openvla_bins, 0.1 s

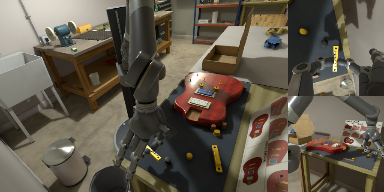R 22 185 535, 8 87 48, -78 36 -51, 6, tips 0 -18 158, 30 106 170, 0 12 160, -30 110 168. Base. Camera 1386, -11 -81 -58

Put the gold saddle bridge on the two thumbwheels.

138 115 135 123 129 123 0 128 129 128 128 126 129 128 127 127 128 126 129 128 128 128
